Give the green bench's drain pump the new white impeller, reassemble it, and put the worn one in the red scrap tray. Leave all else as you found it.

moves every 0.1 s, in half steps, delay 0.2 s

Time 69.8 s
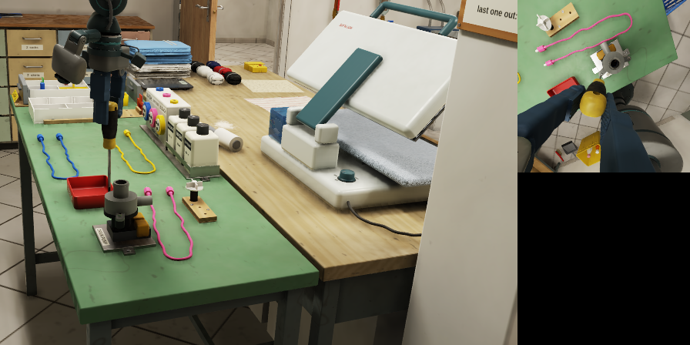C521 R427602576495600499444497417031e355483552

R505498510500620500500
R505498510502620501500
R508498509502620501500
R509496505502620501500
R512496502501620498500
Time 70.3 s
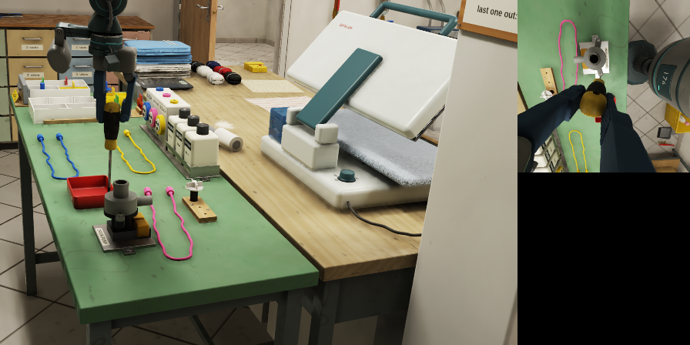C521 R428602579497600504401496514031e356483552

R511498499501620498500
R510498497500620500500
R508498494500620500500
R510496491501620498500
R506496489501620498500
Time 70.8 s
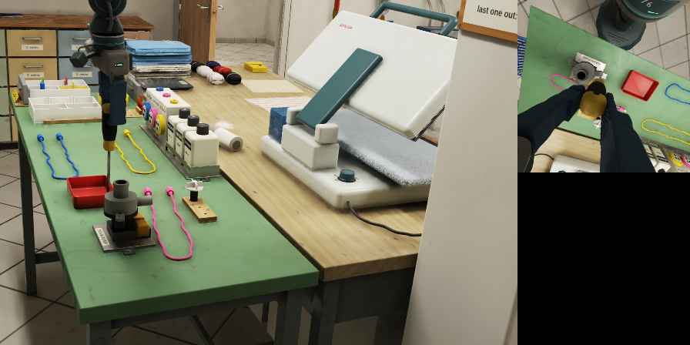C521 R432602579502600505469496595031e355483552

R502496488500620500500
R500498487500620500500
R498498487500620500500
R494498485500620500500
R492498487500620500500
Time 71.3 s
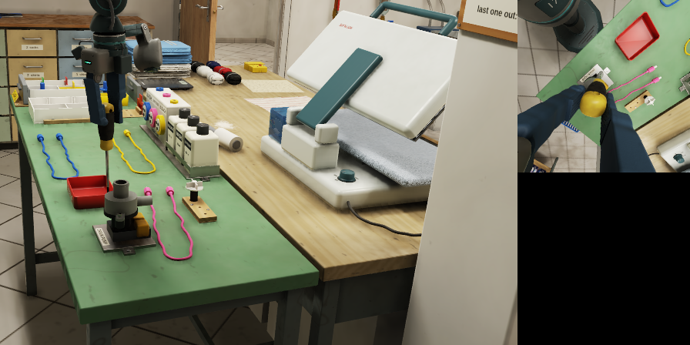C521 R433602576505600500571496570031e355483552

R491498490498612499500
R494506494498570499500
R496512499500518500500
R501510503500456500500
R504504508499406502500
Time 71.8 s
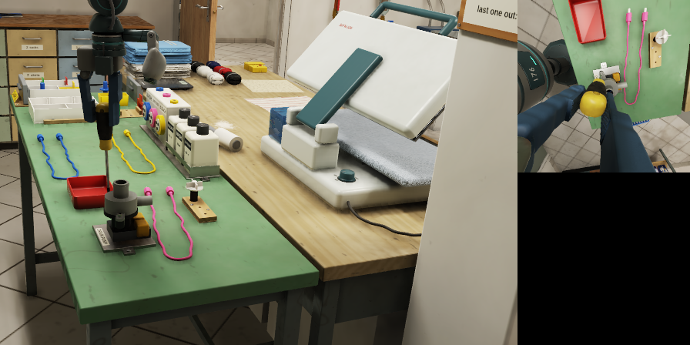C521 R432603573503600496600497492031e356483552

R502502511499384502500
R500502513499378502500
R496502513500378500500
R494502513499378502500
R492502512499378502500
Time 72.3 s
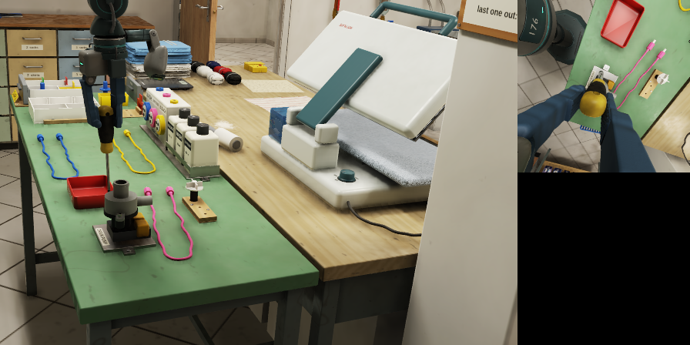C521 R433604576505600500569497572031e356483552

R490502511499378502500
R487502508499378502500
R485502506499378502500
R484502503499378502500
R483502501499378502500
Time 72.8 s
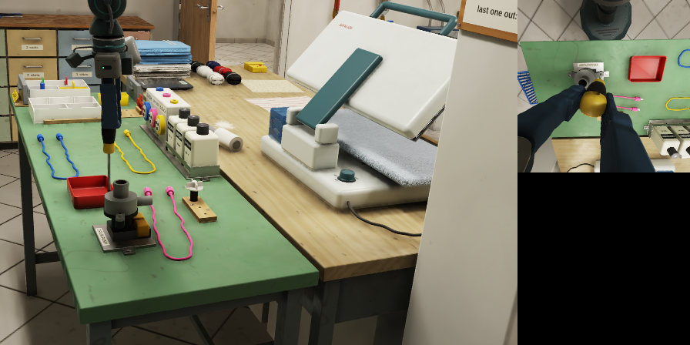C521 R432604579503600504466497594031e356483552

R484502499497378501500
R484502497497378501500
R485502493497378501500
R487502489499378502500
R490502486499378502500
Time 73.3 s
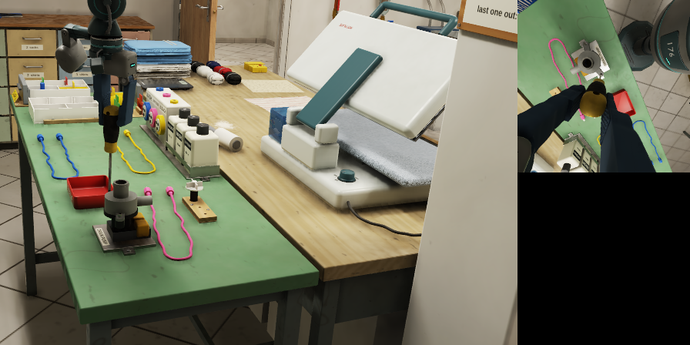C521 R428603579498600504401497510031e356483552

R492502487499378502500
R496502486497378501500
R498502487498378499500
R500502487500378500500
R504502489500388500500
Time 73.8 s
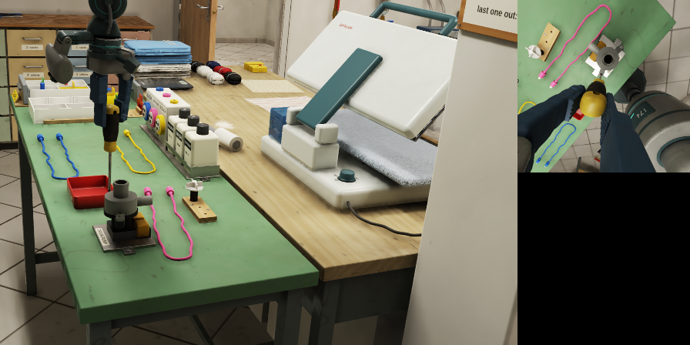C521 R427603576495600499447497415031e356483552

R502502494499428502500
R499502497500472500500
hold
hold
R497494501
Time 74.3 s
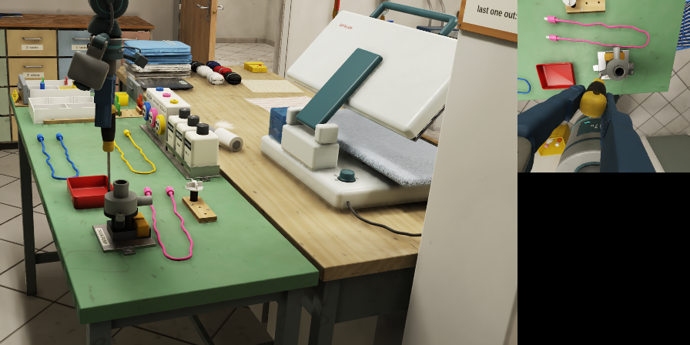C521 R428603574497600496509497400031e356483552

R497486501499508502500
R494486504500548500500
R491492508500594500500
R492496512502616501500
R496496513502620501500
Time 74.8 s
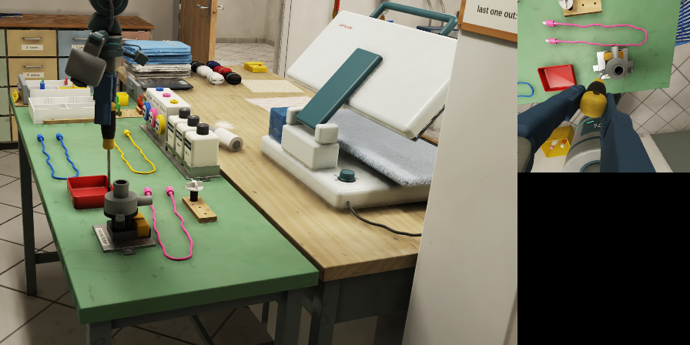C521 R427602574496600497485496401031e355483552

R498498512502620501500
R500498513500620500500
R504498512500620500500
R507496511502620501500
R508498507503620499500
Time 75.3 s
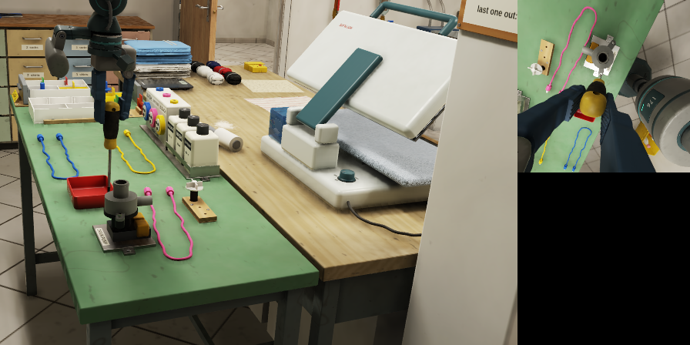C521 R427602578495600502405496470031e355483552

R509498505501620498500
R510498501500620500500
R513496500502620501500
R512496496503620499500
R509498492501620498500
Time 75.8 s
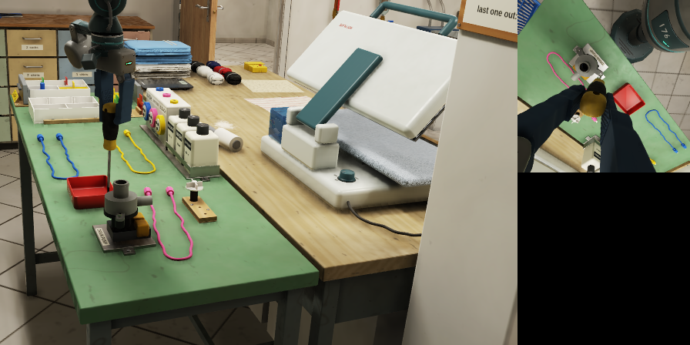C521 R430602579500600505431496572031e355483552

R507498492500620500500
R506498489500620500500
R504496489500620500500
R500496487500620500500
R496496486500620500500
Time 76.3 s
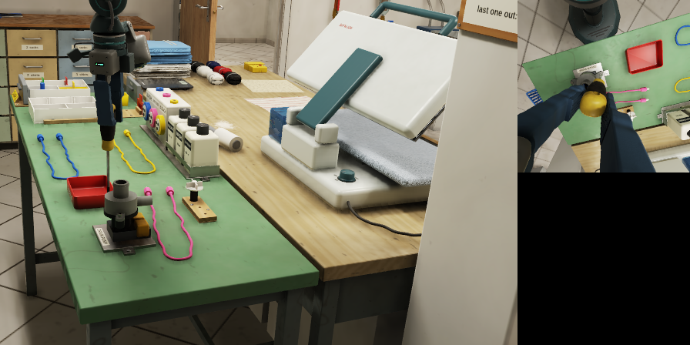C521 R433602577504600502534496594031e355483552

R494498485498620499500
R492498487498620499500
R491500490500612500500
R491506495500572500500
R496512499500518500500
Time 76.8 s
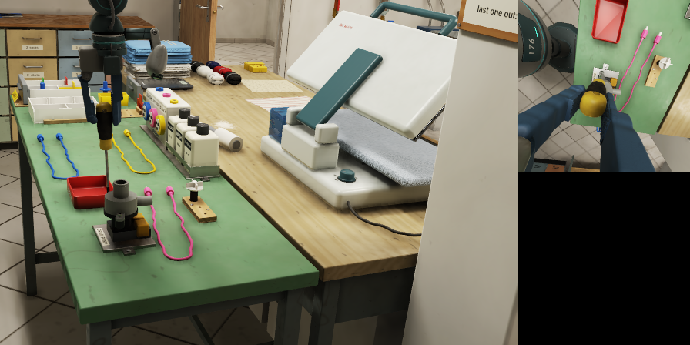C521 R432602574504600497599497512031e355483552

R501510504500454500500
R504504508499406502500
R502502511499384502500
R500502513499378502500
R498502512500378500500
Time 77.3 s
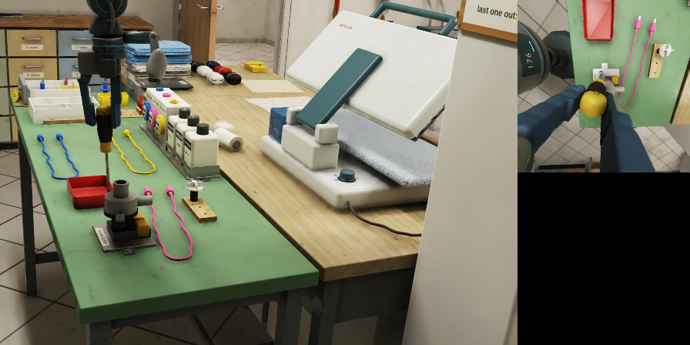C521 R433603575505600497594496535031e356483552

R496502511499378502500
R494502513499378502500
R490502511499378502500
R487502508500378500500
R485502506500378500500
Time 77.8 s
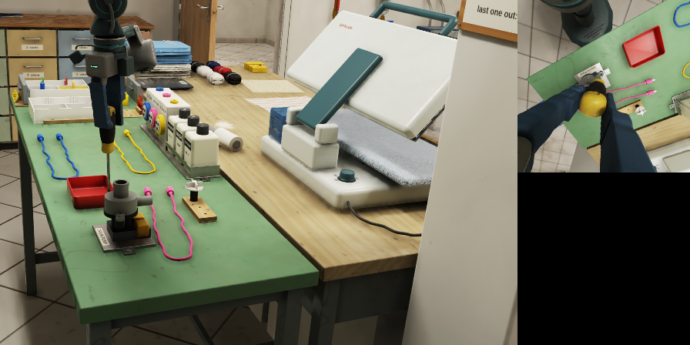C521 R433603578504600503509497600031e356483552

R484502503499378502500
R485502501497378501500
R484502499497378501500
R484502497499378502500
R485502493499378502500
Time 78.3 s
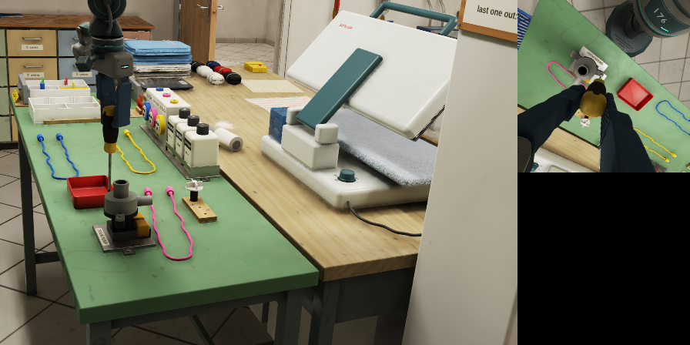C521 R430603579500600505415497552031e356483552

R487502489499378502500
R489502488499380502500
R492502487499380502500
R496502488497378501500
R498502487498378499500
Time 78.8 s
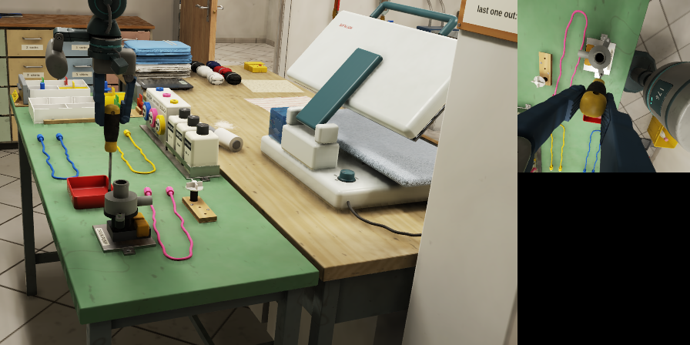C521 R427603577495600502415497447031e356483552

R500502487500378500500
R502502488499386502500
R503502492499428502500
R499502497500472500500
R496502499500494500500
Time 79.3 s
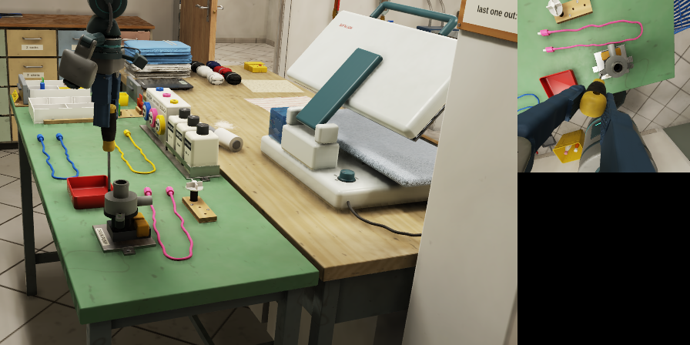C521 R428603574497600496504497400031e356483552

hold
hold
R498494499
R496486501500508500500
R494484504500550500500
R491490508500594500500
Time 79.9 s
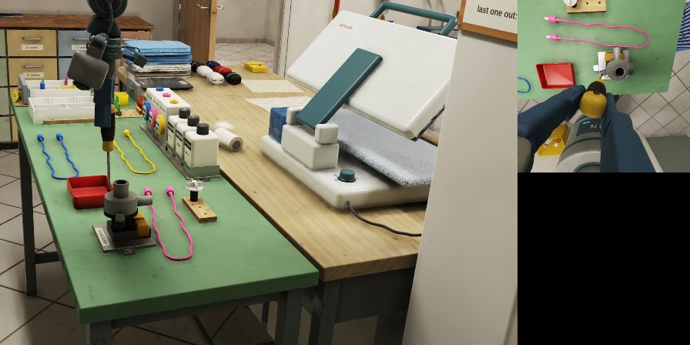C521 R428603574497600496509497400031e355483552

R494496511502616501500
R496498513502620501500
R497498514502620501500
R500498513502620501500
R503498510502620501500
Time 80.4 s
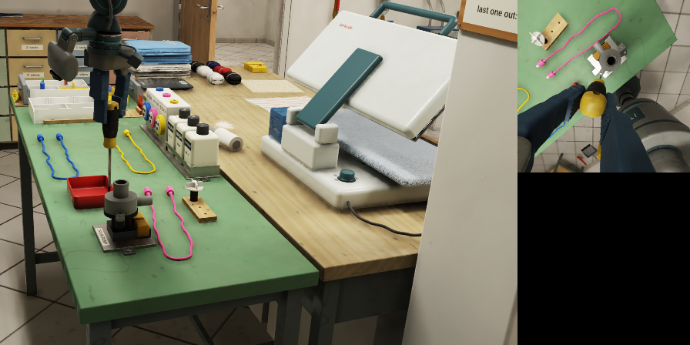C521 R427601576495600500427496432031e355483552

R506498508500620500500
R508498507500620500500
R511498506501620498500
R511496504501620498500
R511496499503620499500
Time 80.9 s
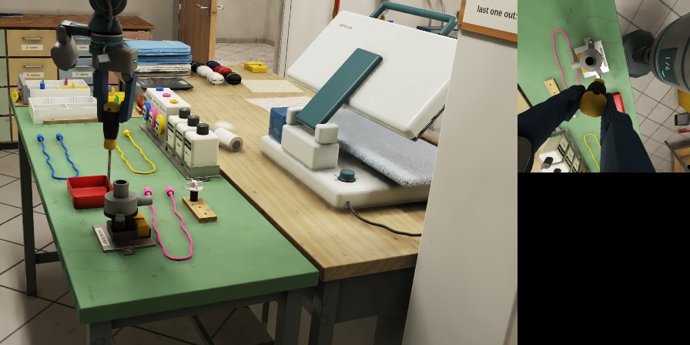C521 R429602579498600505407496535031e355483552

R510496497503620499500
R509498492500620500500
R509498492500620500500
R508498490500620500500
R502498488501620498500
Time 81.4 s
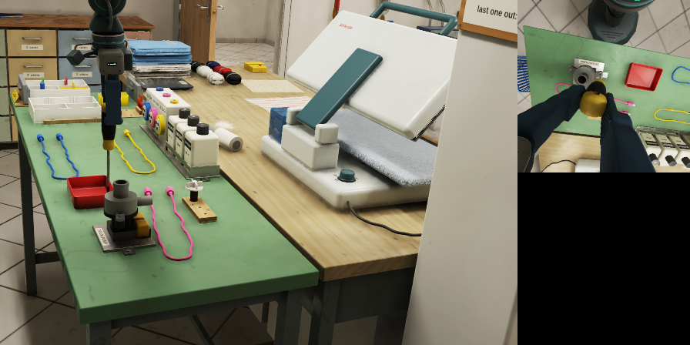C521 R432602578503600504490497599031e355483552

R499498485501620498500
R496496486500620500500
R496496488500620500500
R493498489500620500500
R489500490500612500500
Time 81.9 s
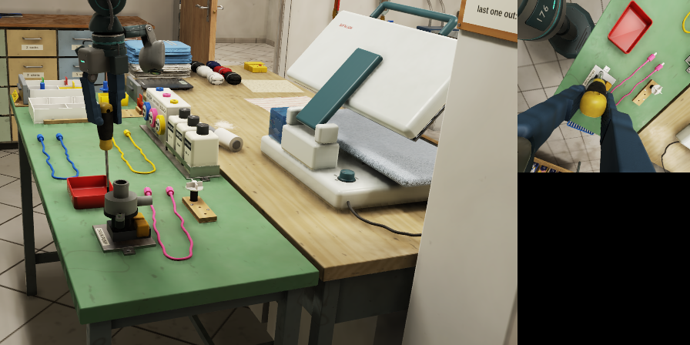C521 R433602575505600499585496553031e355483552

R492506493500570500500
R496512499500518500500
R503508503499456502500
R504504508499406502500
R502502511500382500500
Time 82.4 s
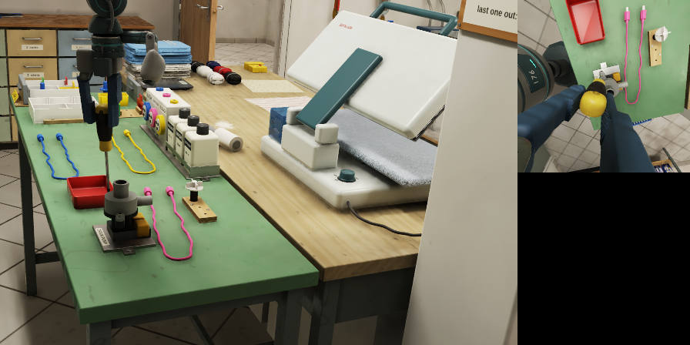C521 R432603573504600496600496497031e356483552

R500502513500378500500
R497502514499378502500
R496502513499380502500
R492502512499380502500
R489502509499378502500
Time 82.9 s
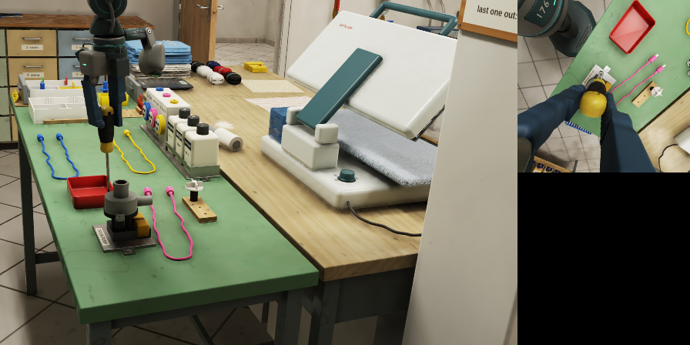C521 R433603577505600500551497586031e356483552

R487502508499378502500
R485502506499378502500
R484502503499378502500
R485502501499378502500
R484502499499378502500
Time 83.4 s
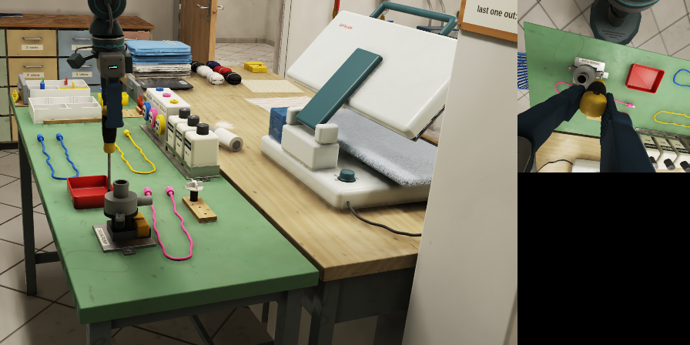C521 R431603579502600505446497584031e356483552

R484502497499378502500
R485502493499380502500
R487502489500380500500
R489502488500378500500
R492502487499378502500
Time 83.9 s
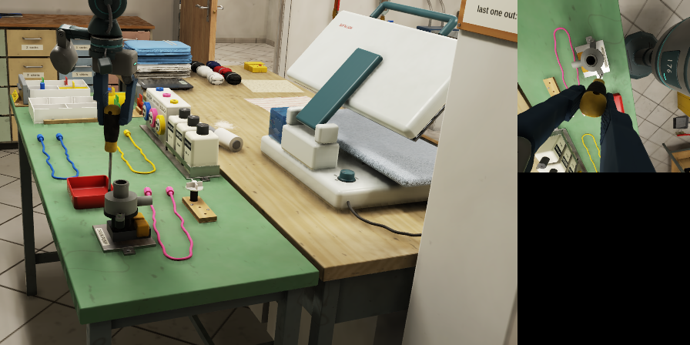C521 R428603578497600503401497489031e356483552

R496502488497378501500
R498502487497378501500
R500502487500378500500
R502502488499386502500
R501502492500428500500
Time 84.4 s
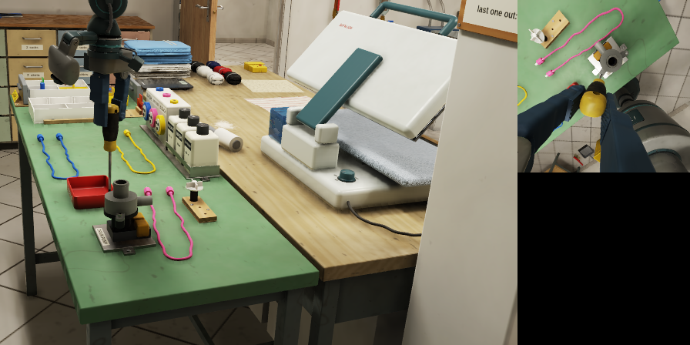C521 R427603575496600498467497406031e356483552

R499502497500474500500
hold
hold
R496490499
R498476499500504500500
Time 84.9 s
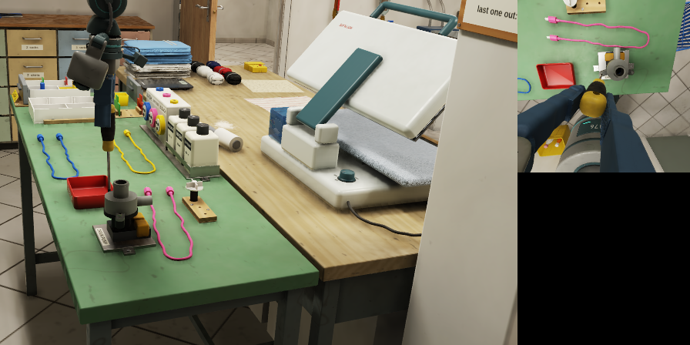C521 R428603574497600497509497400031e356483552

R503454499496522499500
R512438496495546496500
R538430494492574491500
R563432490489596488500
R584446488490606486500
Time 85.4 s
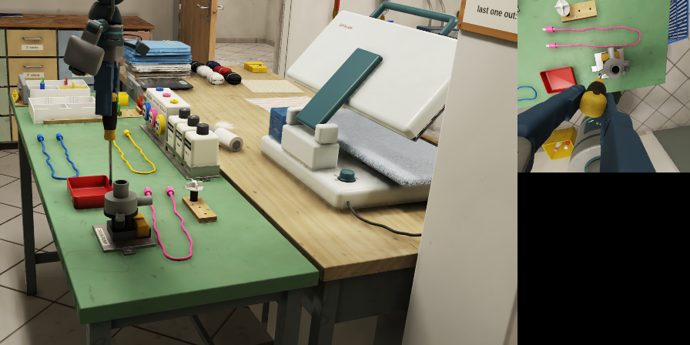C521 R430593573498600494485494401031e352482551

R595462488491608482500
R600474485492608480500
R600480485493608477500
R602490486494608475500
R602498486494608473500
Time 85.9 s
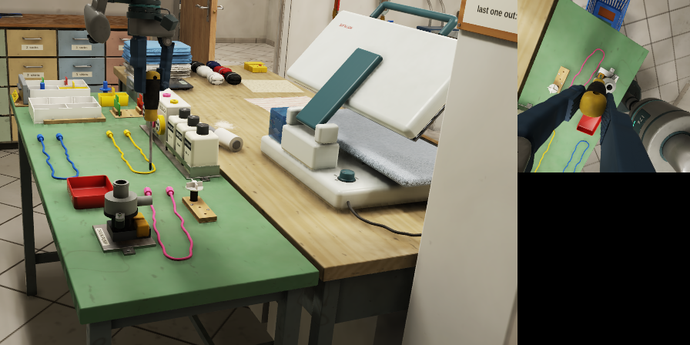C521 R455582570502599485409495459031e369487555

R602506486495608471500
R602512486496606467500
R600518485497606465500
R597526487500604464500
R595536488501604460500
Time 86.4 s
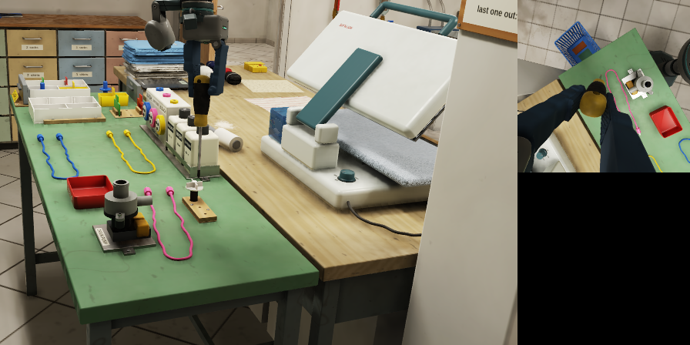C521 R483584567507597475418519553031e390499559

R591544488501604458500
R585552491501602458500
R579560491502602456500
R568572492503600453500
R558582492504600451500
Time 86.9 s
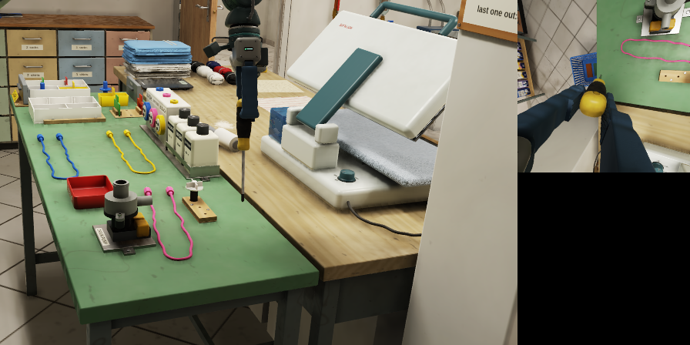C521 R508596564511594467506533594031e411518563

R540588495506598451500
R528590499506590451500
R513576500505568461500
R501560504505544474500
R491544514508522490500
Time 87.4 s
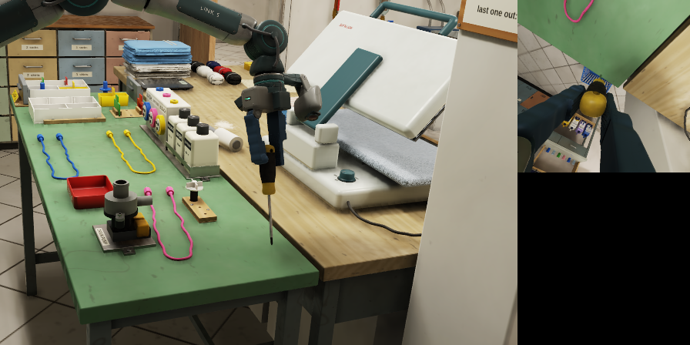C521 R520619562517589458586508551031e421534566

R487538527513506500500
R481538542519500506500
R475554555528500512500
R473568554531500515500
R476568553533498513500
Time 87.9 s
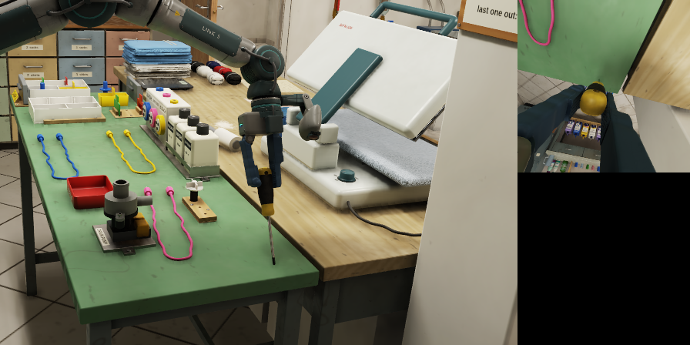C521 R518631569515592465592500538031e422538568

R478570547534498512500
R480574540534500512500
R483576532530500512500
R487570525526498511500
R490554516517498506500
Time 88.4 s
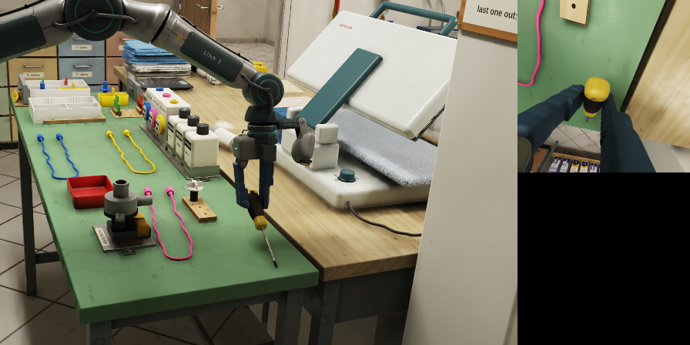C521 R513650581504599491593500538032e426546566

R493538508
R494522506
R494514504
hold
hold
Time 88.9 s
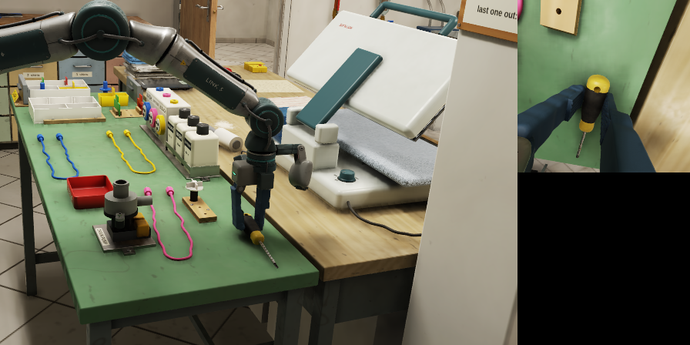C521 R512661584501600498592500538031e428552566

R497502501504502501517
hold
hold
hold
hold
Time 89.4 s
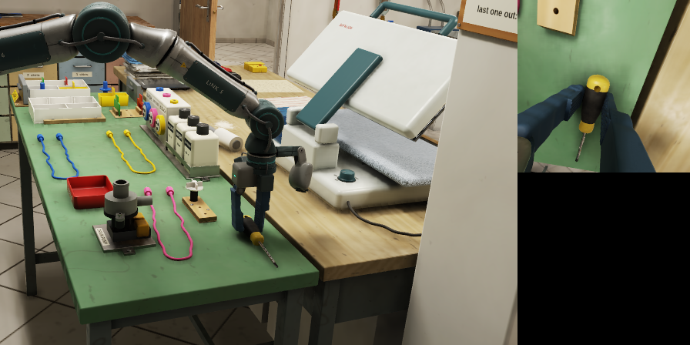C521 R512662584500600499593500538048e429553565

hold
hold
R499492502
R501482503
R499454502500498500500
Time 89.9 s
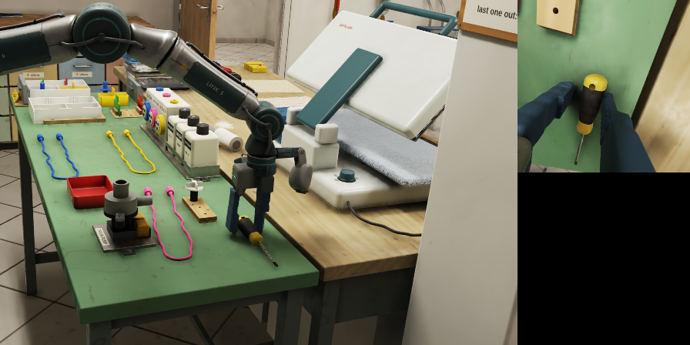C521 R512662584500600500593500538048e429552565

R494428500500494500500
R480408497500478500500
R460406495500460500500
R428416488500444500500
R398430482500434500500
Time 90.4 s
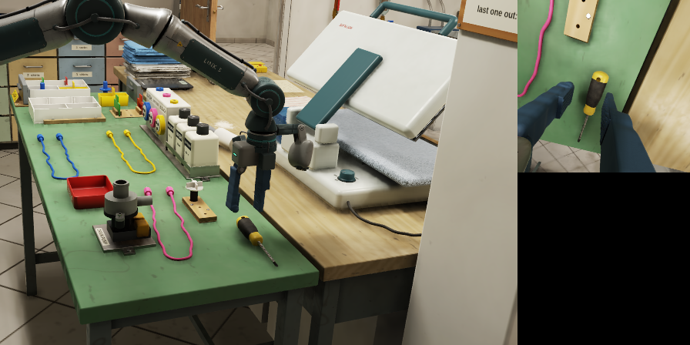C521 R509644583500600500585500552048e423538564

R382446481500430500500
R374458478497428501500
R372470478497428501500
R370476479499428502500
R370482479499430502500
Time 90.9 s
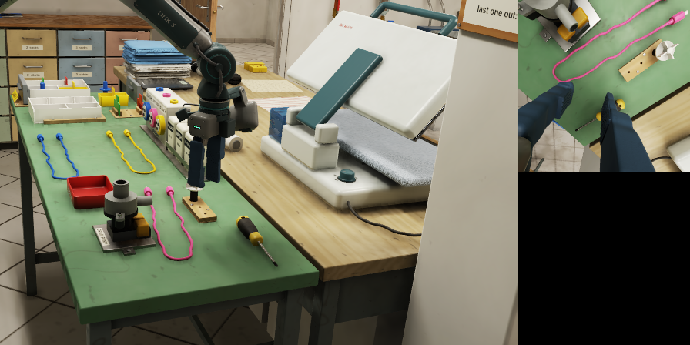C521 R479630578501600500537499593048e402509560

R370486477499430504500
R370490477499430504500
R376492479499432502500
R400494483499446502500
R432496488499464502500
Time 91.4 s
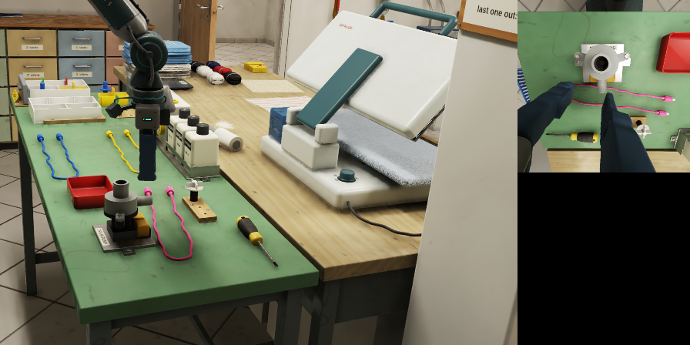C521 R445627572501600501473500596048e381492556

R468500494499482502500
R490500499
hold
hold
hold
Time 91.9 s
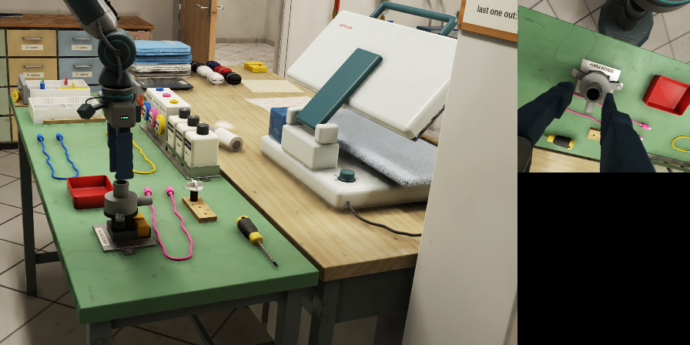C521 R437627570500600500457500590048e375490555

R498512499
R500528500
R501538498
R501540498500502500500
R499528497
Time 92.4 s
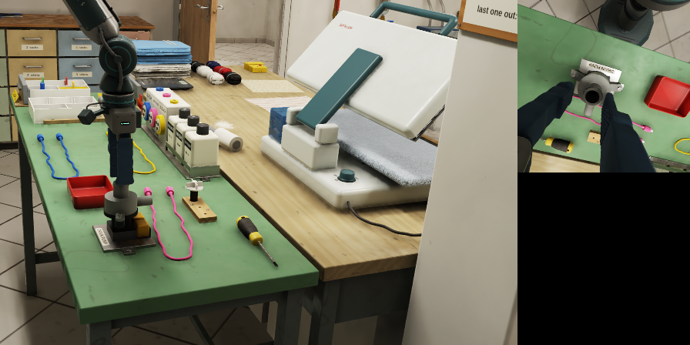C521 R437632570500600500458500591048e380492556

R499514497
R499504497
hold
hold
R498498499500500500460
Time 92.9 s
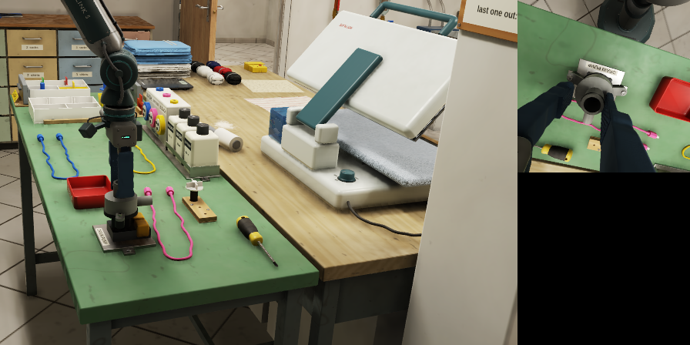C521 R437637569500600500458500591048e383494556

R498498499500500500460
R497498501500500500460
R497498501498500499466
hold
hold
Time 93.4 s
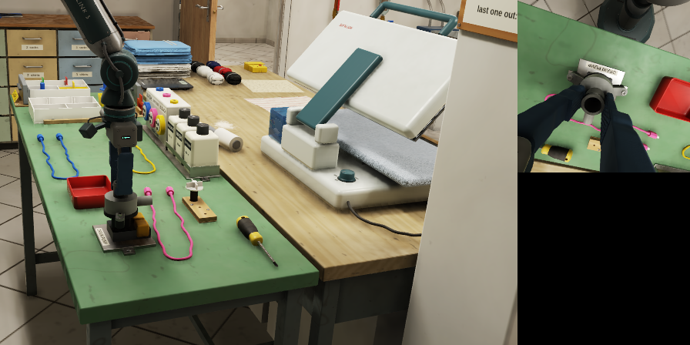C521 R437637569500600500458500591031e383494556

R498498499
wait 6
R498496499
R498494499
R498490499
R498490499
hold
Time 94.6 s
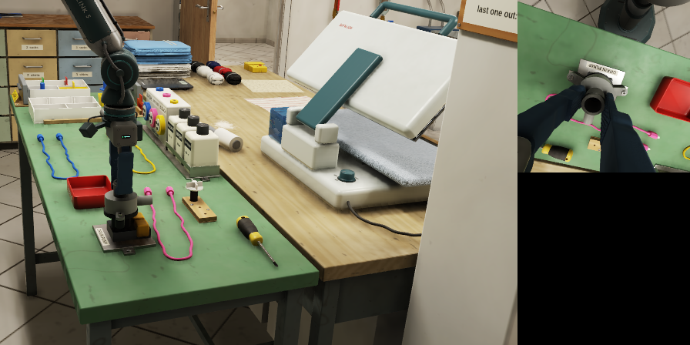C521 R437636569500600500458500591031e383494556

hold
hold
R496482499
R497464497
R499446489
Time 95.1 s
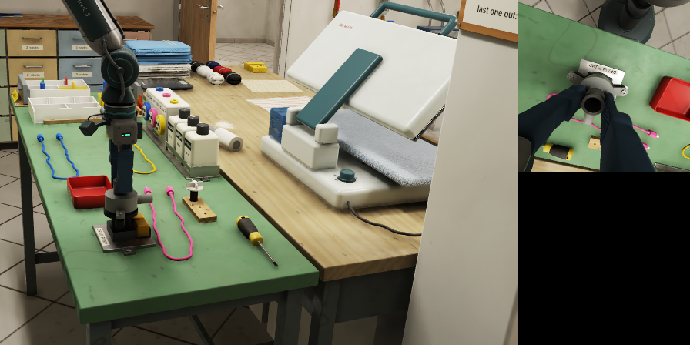C521 R438634569500600500458500591031e382493556

R505442474
R514462439
R523492407
R530522388
R530540388
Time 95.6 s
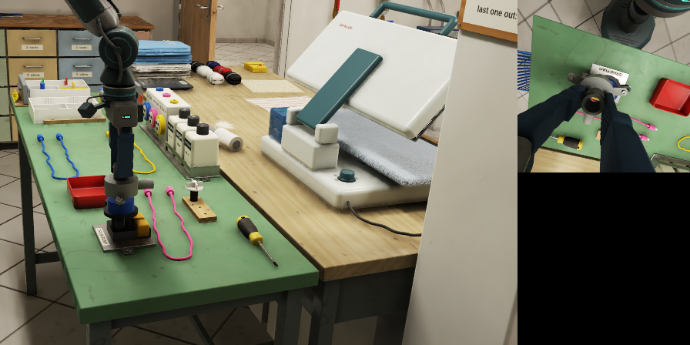C521 R441625557500600500458500591031e376490549

R525564401
R519582418
R512592447
R505588472
R501566492
